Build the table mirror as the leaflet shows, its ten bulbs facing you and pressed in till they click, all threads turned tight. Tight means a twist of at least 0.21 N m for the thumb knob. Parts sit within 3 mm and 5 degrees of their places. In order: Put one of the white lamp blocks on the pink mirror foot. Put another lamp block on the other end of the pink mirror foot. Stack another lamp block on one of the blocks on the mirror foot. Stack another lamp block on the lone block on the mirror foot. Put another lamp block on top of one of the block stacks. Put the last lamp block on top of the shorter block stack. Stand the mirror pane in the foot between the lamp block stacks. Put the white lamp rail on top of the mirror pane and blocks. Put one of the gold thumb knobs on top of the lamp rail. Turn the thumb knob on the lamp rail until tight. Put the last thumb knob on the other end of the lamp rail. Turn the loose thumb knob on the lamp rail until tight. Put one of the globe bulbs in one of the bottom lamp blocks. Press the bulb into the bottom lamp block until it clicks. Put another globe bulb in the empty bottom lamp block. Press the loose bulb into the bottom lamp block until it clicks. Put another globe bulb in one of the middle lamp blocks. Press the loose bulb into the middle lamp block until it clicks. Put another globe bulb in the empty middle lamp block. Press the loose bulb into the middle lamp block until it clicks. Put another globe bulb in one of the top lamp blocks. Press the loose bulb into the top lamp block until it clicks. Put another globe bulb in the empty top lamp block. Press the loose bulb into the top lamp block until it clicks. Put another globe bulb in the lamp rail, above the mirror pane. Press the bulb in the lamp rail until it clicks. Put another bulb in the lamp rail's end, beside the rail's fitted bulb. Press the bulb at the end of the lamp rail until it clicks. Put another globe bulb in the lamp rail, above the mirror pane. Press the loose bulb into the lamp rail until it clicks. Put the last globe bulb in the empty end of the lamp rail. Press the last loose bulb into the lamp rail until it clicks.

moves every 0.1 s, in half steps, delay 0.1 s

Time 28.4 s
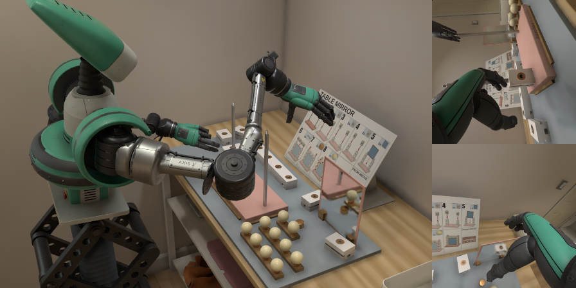C528 R563654575520595523597483484096t515488623i521606624m504606625r487607622l472604602e508650494 L489718651569558544434525571065t515493624i524414625m506413625r490460566l478461560e357694656

R483476448480428486500e464490417 L545500596443448509500
R483478448479430479500e458490416 L547500597443448509500
R482476449480432473500 L547502597444450507500
R482480454481438471500 L547504597444450507500
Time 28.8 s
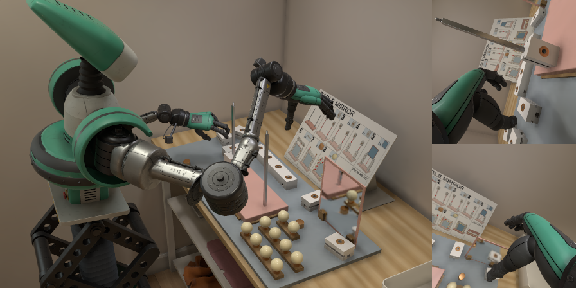C528 R560649565518597517591477535096t515488623i521606624m504606625r487607622l472604602e501648477 L497719670550578538414540530065t515493624i524414625m506413625r490460566l478461560e371706647

R485484462484450473500 L546504599444450507500
R489488473490466480500 L548502600443448509500
L547504597443448509500
R500500496499496497500 L548504600444450507500
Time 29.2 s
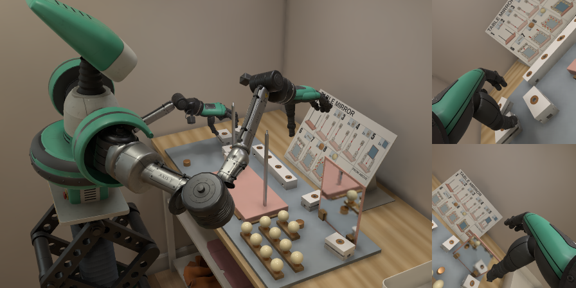C528 R557645556531594515566467567096t515488623i521606624m504606625r487607622l472604602e492647465 L507721691534593516410536478065t515493624i524414625m506413625r490460566l478461560e399709646

L546506599444450507500
L546508599444450507500
L544512598445450509500
L539522582455458507500
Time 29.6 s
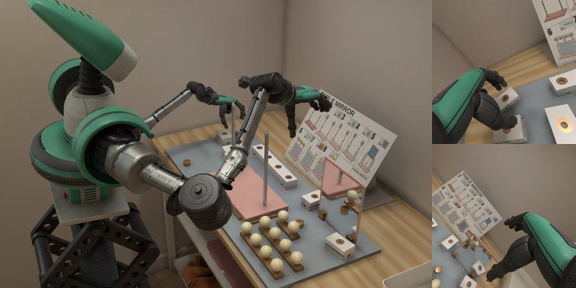C528 R557645556531594515566467568096t515488623i521606624m504606625r487607622l472604602e492647465 L516723709528595488423515438065t515493624i524414625m506413625r490460566l478461560e420699653

L524532551471472504500
L509536522488486503500
L503520508
L501506503
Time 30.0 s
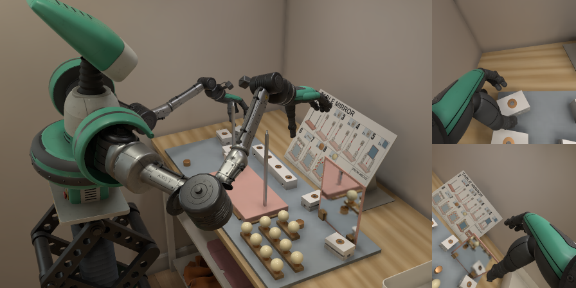C528 R557645556531594515566467568096t515488623i521606624m504606625r487607622l472604602e492647465 L520729718527593475434499425065t515493624i524414625m506413625r490460566l478461560e427692656

hold
L500500500
L500500500
L500510500
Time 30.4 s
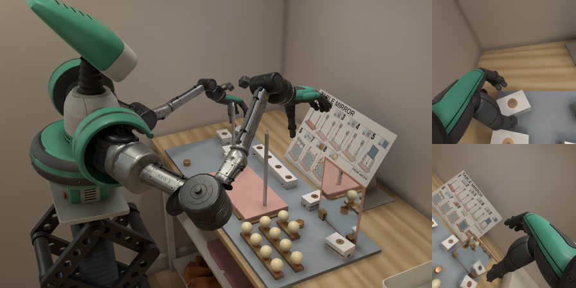C528 R557645556531594515566467568096t515488623i521606624m504606625r487607622l472604602e492647465 L520729718528593476434500425065t515493624i524414625m506413625r490460566l478461560e427692656

L503522499
L504536495
L507540494
L507540494
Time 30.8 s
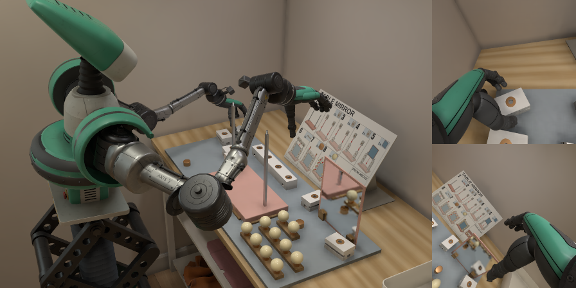C528 R557645556531594515566467568096t515488623i521606624m504606625r487607622l472604602e492647465 L521735718527593476434500425065t515493624i524414625m506413625r490460566l478461560e428692656

L506532496
L503520499
hold
hold
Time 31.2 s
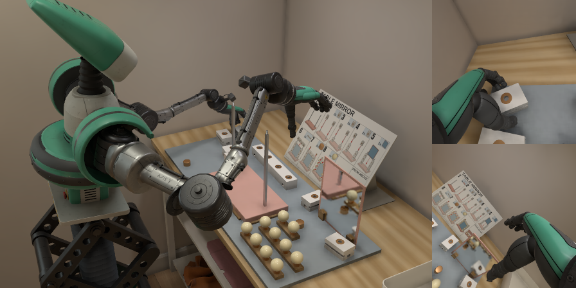C528 R557645556531594515566467568096t515488623i521606624m504606625r487607622l472604602e492647465 L521740717528593476434500425065t515493624i524414625m506413625r490460566l478461560e429692655

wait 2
Lt500497500i500503500m500502500
Lt500495500i500506500m500505500
Lt500495500
Lt500495500i500505500m500505500
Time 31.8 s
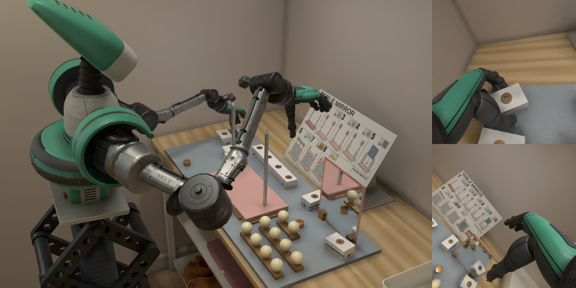C528 R557645556531594515566467568096t515488623i521606624m504606625r487607622l472604602e492647465 L521740717528593476434500425056t515489624i524419625m506417625r490460566l478461560e429692655

Lt500496500i500505500m500505500
Lt500496500i500505500m500505500
Lt500496500i500505500m500505500
Lt500496500i500505500m500505500
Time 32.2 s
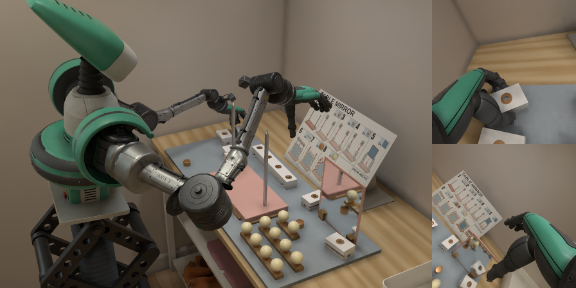C528 R557645556531594515566467568096t515488623i521606624m504606625r487607622l472604602e492647465 L521740717528593476434500425046t515485624i524424625m506423625r490460566l478461560e429692655

Lt500501500i500499500m500505500
Lt500496500i500501500m500501500
Lt501487498i499505499m500503498r500499498l501500498
Lt501478496i499509498m500507497r500500497
L501498498t501478496i499510498m500509497r500500497l501500497
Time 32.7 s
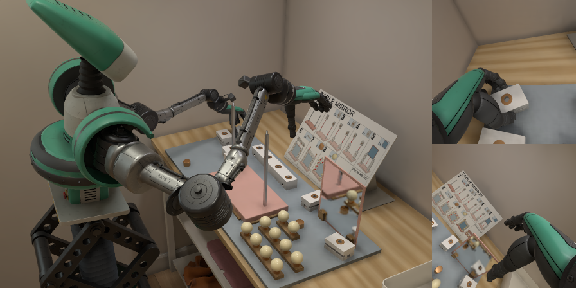C528 R557645556531594515566467568096t515488623i521606624m504606625r487607622l472604602e492647465 L521740717528593476434500425044t515484624i523425625m506425625r490459565l479461559e429692655

L500486500i499512498m500511498r500500497
L501468498t502479496r500500497l501500497
L500444491502504501500r500500497
L500426476503510504500i499511498r500500497l500500498
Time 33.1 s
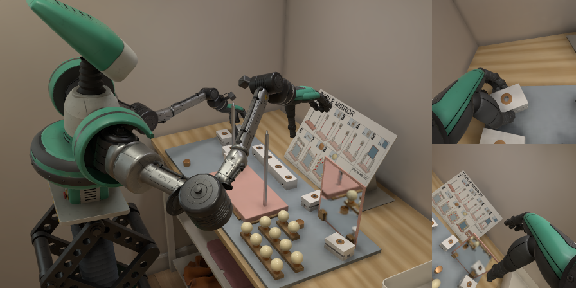C528 R557645556531594515566467568096t515488623i521606624m504606625r487607622l472604602e492647465 L522736717528593476434500425043t515483624i523426625m506425625r490460561l479461555e428692655

L504414449507522508500r500500497l500500498
L509410420512534512500
L512410400514540513500r500499498l500499498
L512410395513542515500
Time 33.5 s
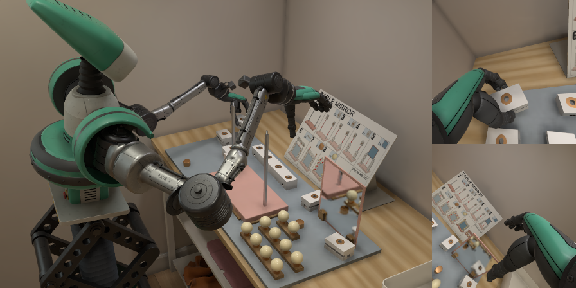C528 R557645556531594515566467568096t515488623i521606624m504606625r487607622l472604602e492647465 L522719706518596478423500437043t515483624i523426625m506425625r491460558l479461553e428694654

L511410397513544515500
L511410397513544515500r499499499l500499499
L509412396514544513500
L510410394516544514500
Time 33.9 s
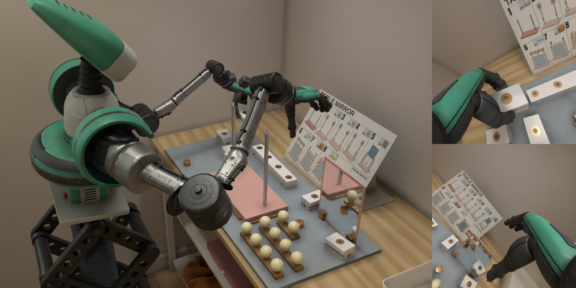C528 R557645556531594515566467568096t515488623i521606624m504606625r487607622l472604602e492647465 L524702685503599485408497461043t515483624i523426625m506425625r490459557l479459551e432691653

L510410394516544514500r500498499l500499499
L511412392516544512500e540456504
L510418390521546508500e534460503
L507422386524546500500e527460508
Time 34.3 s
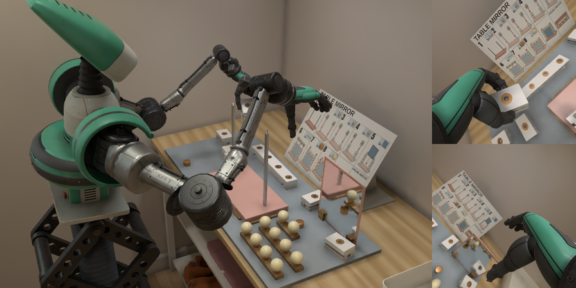C528 R557645556531594515566467568096t515488623i521606624m504606625r487607622l472604602e492647465 L525685665492600498401492490043t515483624i524426625m506425625r490457556l478458550e440683653

L506426379530548492500e522470501
L504434378535550486500e520480494
L503442376539552478500e512484499
L502450377540552470500e504486506
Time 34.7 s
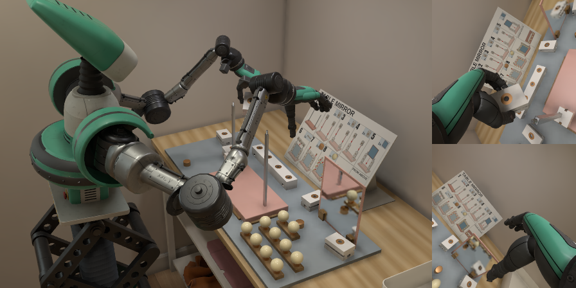C528 R557645556531594515566467568096t515488623i521606624m504606625r487607622l472604602e492647465 L527673645499598519402496517043t515483624i524426625m506425625r490457556l478458550e443679653

L499458380540550466500e500494504
L497466384542550462500
L498468386542548462500
L499468389541550460500
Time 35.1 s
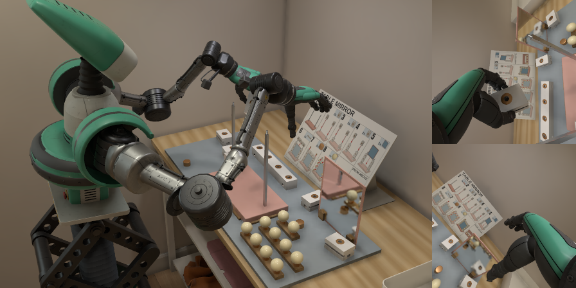C528 R557645556531594515566467568096t515488623i521606624m504606625r487607622l472604602e492647465 L528663619535583543416507554043t515483624i524426625m506425625r490457556l478458550e444678652

L501470390540550461500
L499472394542550462500
L500480396542548462500
L500490405539544463500
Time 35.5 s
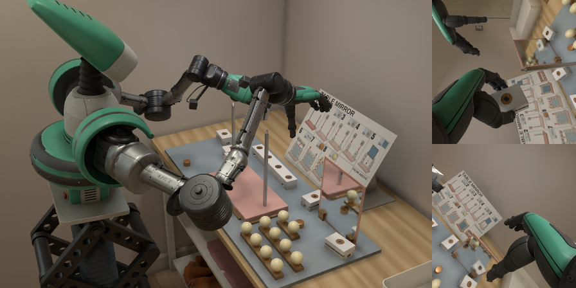C528 R557645556531594515566467568096t515488623i521606624m504606625r487607622l472604602e492647465 L529656597569556546442506581043t515483624i524426625m506425625r490457556l478458550e445677651

L502510435525530474500
L501524470512516488500
L501524494
hold
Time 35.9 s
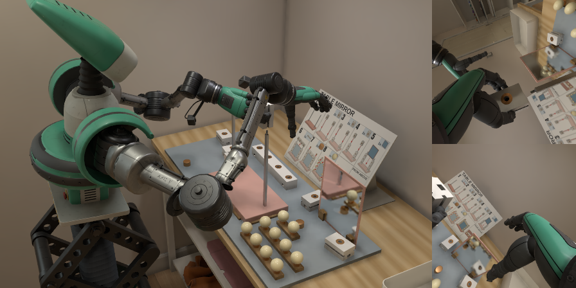C528 R557645556531594515566467568096t515488623i521606624m504606625r487607622l472604602e492647465 L530658585584538539458500591043t515483624i524426625m506425625r490457556l478458550e444679652

hold
hold
hold
L500502500498500499500
L500504500499500497500
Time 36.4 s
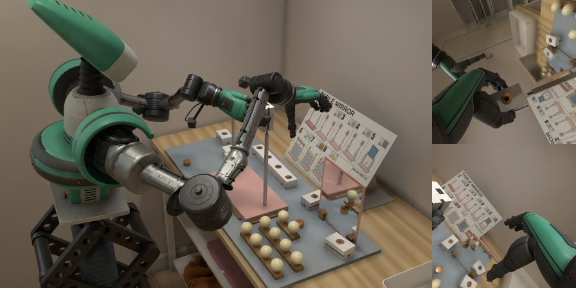C528 R557645556531594515566467568096t515488623i521606624m504606625r487607622l472604602e492647465 L530659585584538538458500591043t515483624i524426625m506425625r490457556l478458550e443680652

L501508498
L501510498499500497500
L501512498499500497500
L501510498
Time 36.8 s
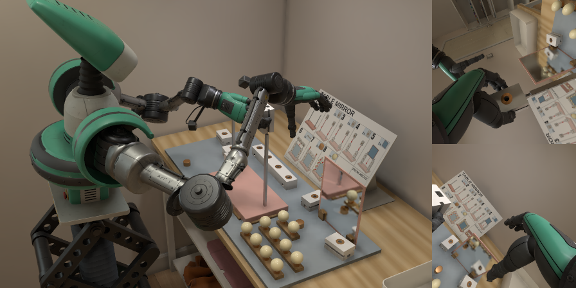C528 R557645556531594515566467568096t515488623i521606624m504606625r487607622l472604602e492647465 L530661585585537538458502591043t515483624i524426625m506425625r490457556l478458550e442681652

L500510500
L499510502
L497512501
L500510500
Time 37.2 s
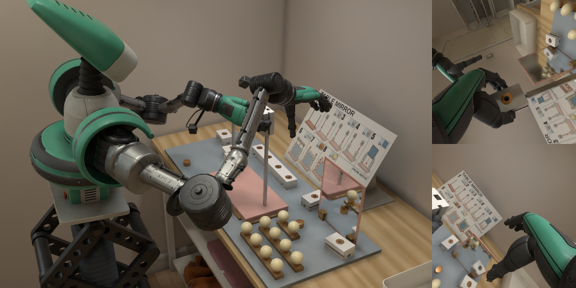C528 R557645556531594515566467568096t515488623i521606624m504606625r487607622l472604602e492647465 L530663585585536538458502591043t515483624i524426625m506425625r490457556l478458550e441682652

L500512500
L500512500
L498512499
L498510499
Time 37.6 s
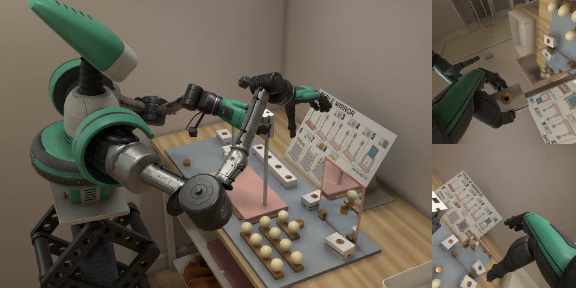C528 R557645556531594515566467568096t515488623i521606624m504606625r487607622l472604602e492647465 L530665585585536538458502591043t515483624i524426625m506425625r490457556l478458550e440684652

L500510500
L500508500
hold
hold
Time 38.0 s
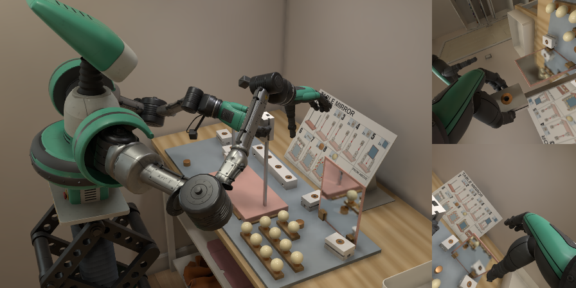C528 R557645556531594515566467568096t515488623i521606624m504606625r487607622l472604602e492647465 L530667585585536538458502591043t515483624i524426625m506425625r490457556l478458550e439684652

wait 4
L500496500
hold
hold
hold
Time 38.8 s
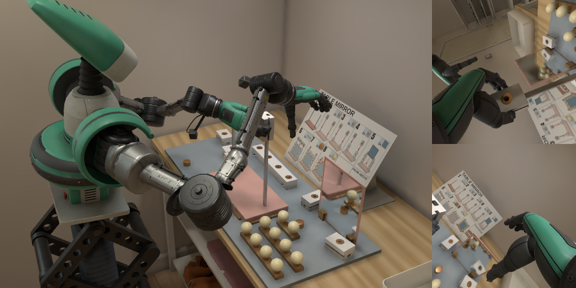C528 R557645556531594515566467568096t515488623i521606624m504606625r487607622l472604602e492647465 L530667585585536538458502591043t515483624i524426625m506425625r490457556l478458550e440684652

L498518499
L498540499t500479496i500510499m499511497
L499562502
L499572502
L499580502
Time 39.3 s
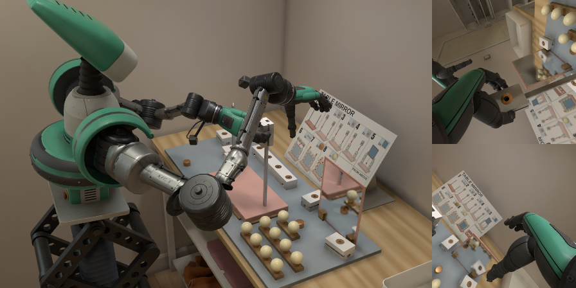C528 R557645556531594515566467568096t515488623i521606624m504606625r487607622l472604602e492647465 L530675585585536538458502591043t515483624i524426626m506425625r490457556l478458550e435689652

L500582500
L502582501
L502580501
L502580501
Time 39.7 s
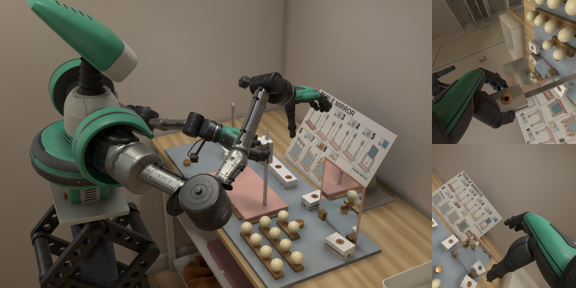C528 R557645556531594515566467568096t515488623i521606624m504606625r487607622l472604602e492647465 L530691585585536538458502591043t515483624i524426626m505425625r490457556l478458550e428695651

L501580503
L501580503502500501500
L501580503
L502580501
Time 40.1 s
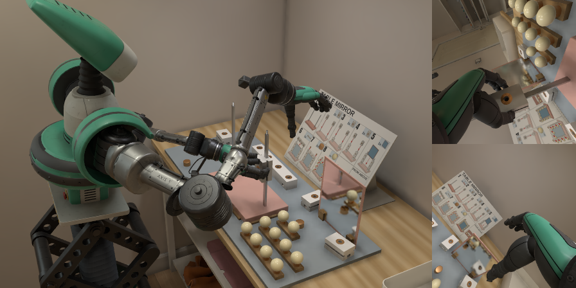C528 R557645556531594515566467568096t515488623i521606624m504606625r487607622l472604602e492647465 L530707585585536538458501591043t515483624i524426626m505425625r490457556l478458550e422700649

L502580501
L502580501
L501576503
L501558503t502479496i498510498
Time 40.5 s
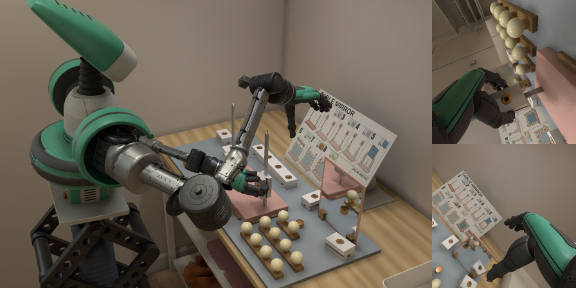C528 R557645556531594515566467568096t515488623i521606624m504606625r487607622l472604602e492647465 L530723585585536539458501591043t515483624i524426626m505425625r490457556l478458550e417705645

L501536503
L502520501
L502514501
hold
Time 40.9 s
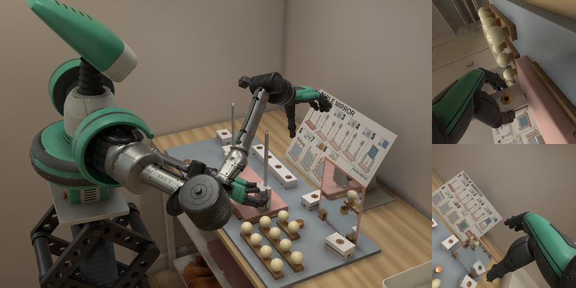C528 R557645556531594515566467568096t515488623i521606624m504606625r487607622l472604602e492647465 L530731585585536538458501591043t515483624i523426626m505426625r490457556l478458550e415707643

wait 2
Lt501489498i500505499m500505498
Lt500499500i500501500m500501500
Lt500501500i500499500m500499500
Lt500501500i500498500m500498500
Lt500502500i500498500m500498500
Lt500502500i500497500m500497500
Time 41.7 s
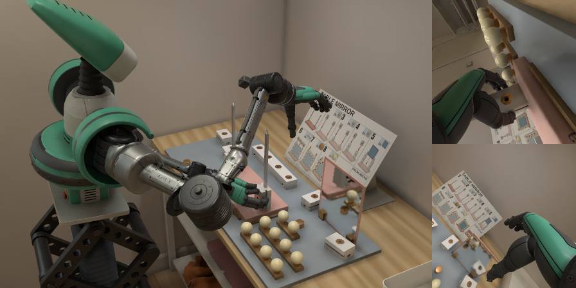C528 R557645556531594515566467568096t515488623i521606624m504606625r487607622l472604602e492647465 L530731585585536539458501591047t515485624i524423626m505423625r490457556l478458550e415707643

L500500500t500507500i500492500m500492500r500502504l500502503
Lt500507500i500491500m501491500r500501504l500501503
Lt500505500r500502507l501502506
Lr500500504l501501503
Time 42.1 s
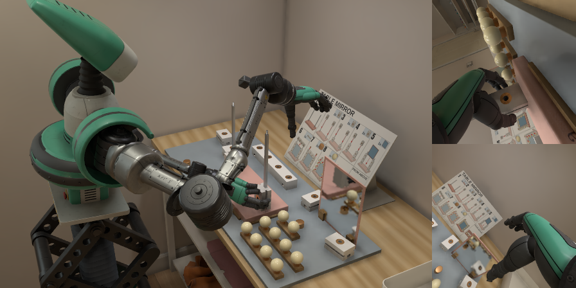C528 R557645556531594515566467568096t515488623i521606624m504606625r487607622l472604602e492647465 L530731585585536539458501591062t515492624i524415626m506415625r490458559l478459553e415707643

Lr500500503
Lr500500502l500500502
L491496496
L478492490r500500502
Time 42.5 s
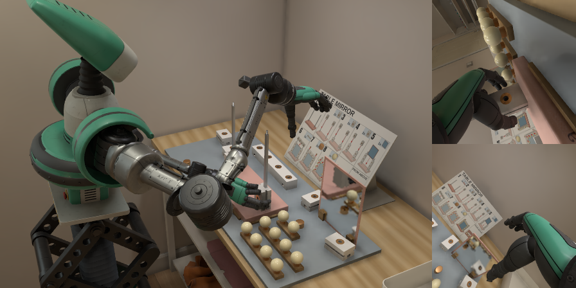C528 R557645556531594515566467568096t515488623i521606624m504606625r487607622l472604602e492647465 L530731585585536538458501591064t515493624i524414626m506414625r490459564l478461557e415707643

L455490492496494503500r500500502l500500502e473506505
L429488504489482508500r500501501
L413490525482466516500r500501501
L406494549476452522500
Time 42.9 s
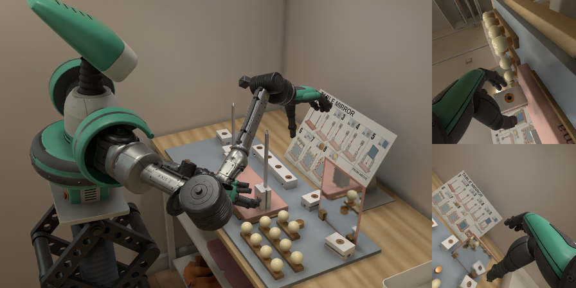C528 R557645556531594515566467568096t515488623i521606624m504606625r487607622l472604602e492647465 L517729586578544545448505585064t515493624i524414626m506414625r490460566l478461559e406709643

L407498567472444527500
L409500576469442528500
L413500583469444528500e437506497
L419498592468446525500e444498507
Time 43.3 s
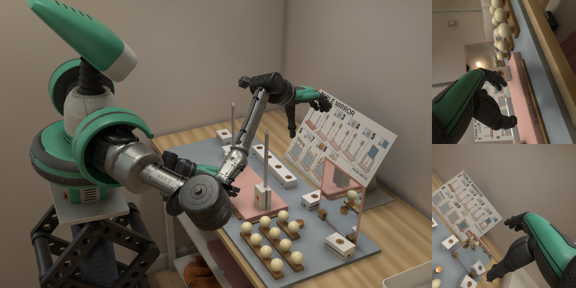C528 R557645556531594515566467568096t515488623i521606624m504606625r487607622l472604602e492647465 L498730601548566557420507559064t515493624i524414626m506414625r490460566l478461559e392712641

L430496602467450522500
L441494611468454520500
L453492619468460516500
L464488624468466512500
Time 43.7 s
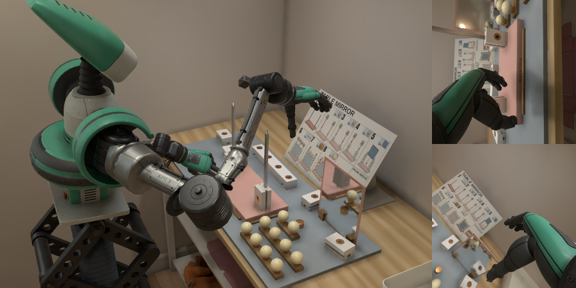C528 R557645556531594515566467568096t515488623i521606624m504606625r487607622l472604602e492647465 L485730622521583551405505531064t515493624i524414626m506414625r490460566l478461559e381709647

L472486626470470508500
L478484627471474506500
L482486628471474504500
L483486629471476504500
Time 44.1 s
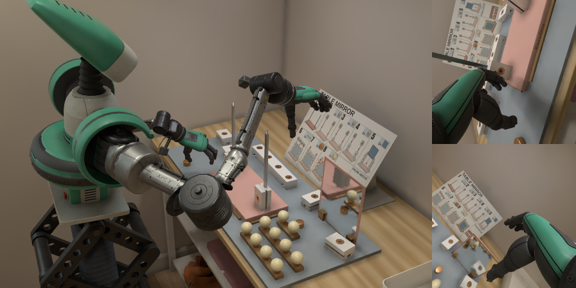C528 R557645556531594515566467568096t515488623i521606624m504606625r487607622l472604602e492647465 L480727647509593535401505511064t515493624i524414626m506414625r490460566l478461559e373701657

L483486629471476504500
L483484629471476504500
L488484629470476503500
L497486629468476503500
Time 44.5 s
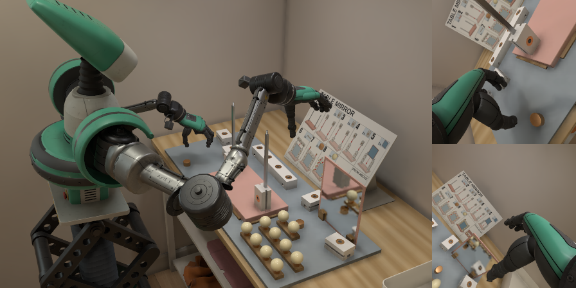C528 R557645556531594515566467568096t515488623i521606624m504606625r487607622l472604602e492647465 L477725669502598519400503496064t515493624i524414626m506414625r490460566l478461559e369695662

L513488628467476500500
L531490623463476498500
L553492613461478495500
L575496599460480490500
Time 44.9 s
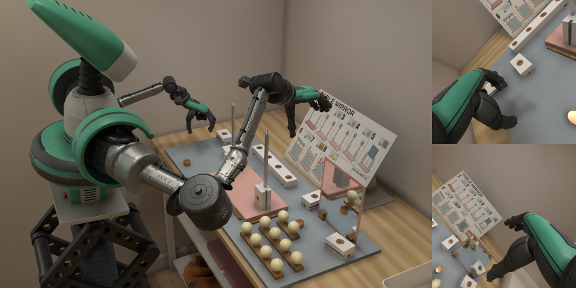C528 R557645556531594515566467568096t515488623i521606624m504606625r487607622l472604602e492647465 L482723695502600490403500477064t515493624i524414626m506414625r490460566l478461559e380692669

L588502586463480489500
L593510575466482488500
L577520556474486490500
L547536531486492493500
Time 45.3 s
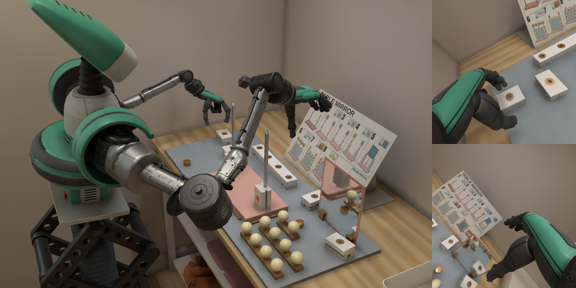C528 R557645556531594515566467568096t515488623i521606624m504606625r487607622l472604602e492647465 L499724710511594467406500466064t515493624i524414626m506413625r490460566l478461559e403689671

L520536509495496497500
L504522502
hold
hold
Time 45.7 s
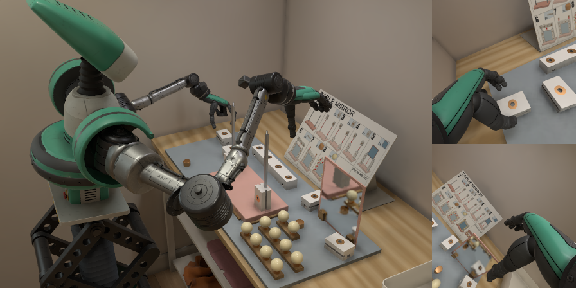C528 R557645556531594515566467568096t515488623i521606624m504606625r487607622l472604602e492647465 L502728711513593465407500464064t515493624i524414626m506414625r490460566l478461559e407689670

L501502498
hold
hold
hold
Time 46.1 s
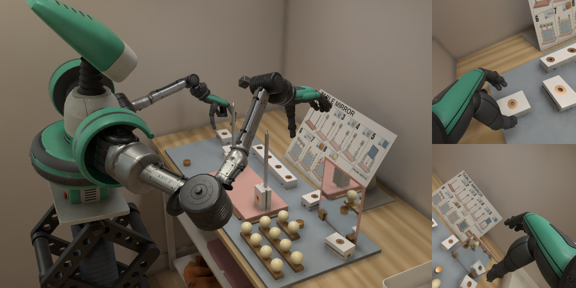C528 R557645556531594515566467568096t515488623i521606624m504606625r487607622l472604602e492647465 L502729711513593465407500464064t515493624i524414626m506414625r490460566l478461559e407689670

L500500500
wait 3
L501512498
L502524496
L502540492
L502544492
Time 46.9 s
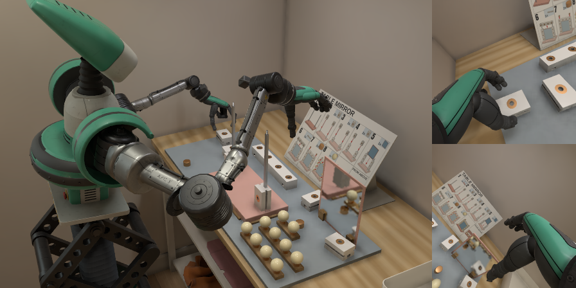C528 R557645556531594515566467568096t515488623i521606624m504606625r487607622l472604602e492647465 L502731711513593465407500464064t515493624i524414626m506414625r490460566l478461559e407690669

L503542493502502501500
L503532495
L501518498
hold
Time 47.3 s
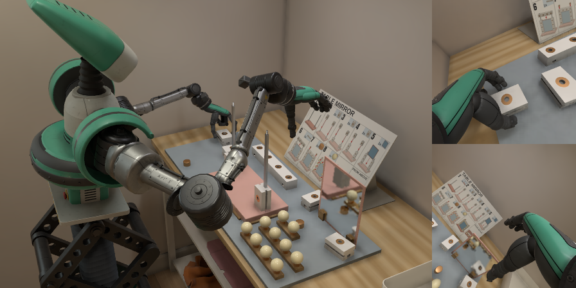C528 R557645556531594515566467568096t515488623i521606624m504606625r487607622l472604602e492647465 L503739710512593465406500465064t515493624i524414626m506414625r490460566l478461559e408691667

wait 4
L500498500
hold
hold
Lt500495500i500504500m500505500
hold
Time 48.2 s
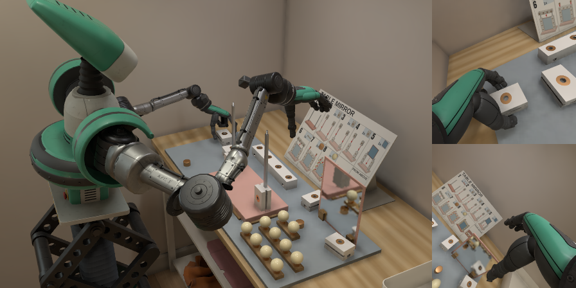C528 R557645556531594515566467568096t515488623i521606624m504606625r487607622l472604602e492647465 L503740710512593466406500465064t515493624i524414626m506414625r490460566l478461559e408692667

Lt500495500i500505500m500505500
Lt500496500i500505500m500505500
Lt500496500i500505500m500505500
Lt500496500i500505500m500505500
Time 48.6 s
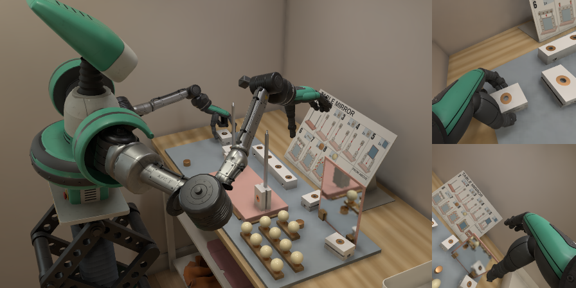C528 R557645556531594515566467568096t515488623i521606624m504606625r487607622l472604602e492647465 L503740710512593466406500465051t515487624i524420626m506421625r490460566l478461559e409692667

Lt500496500i500505500m500505500
Lt500496500i500505500m500505500
Lt500499500i500501500m500501500
Lt501491499i500503499m500503499r500500499l501500499
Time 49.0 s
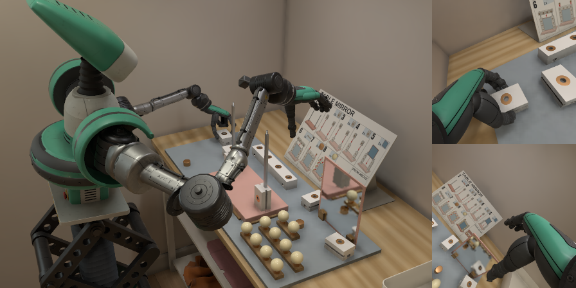C528 R557645556531594515566467568096t515488623i521606624m504606625r487607622l472604602e492647465 L503740710512593466406500465046t515485625i524424626m506425626r490460566l478461559e409692667

Lt501482497i499507499m500507498r500500497l501500497
Lt501478496i499510498m500510497
L500490500r500500497l501500497
L500476500t502478496i499512498m500512497r500500497l500500498
L499452497503502499500r500500497l500500498
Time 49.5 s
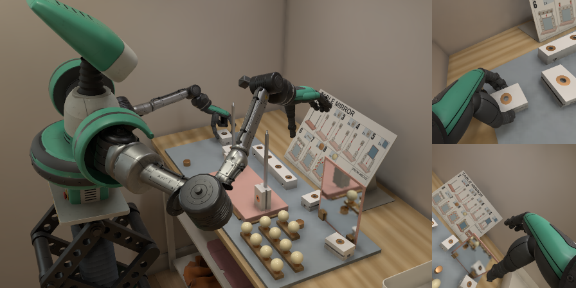C528 R557645556531594515566467568096t515488623i521606624m504606625r487607622l472604602e492647465 L503739710512593466406500465043t515483624i524425625m507425625r490460562l479460556e408691668

L498430490508506497500r500500497l500500498
L499408473521514492500
L500394449538528485500m499511497r500499497l500499498
L502384430550538479500
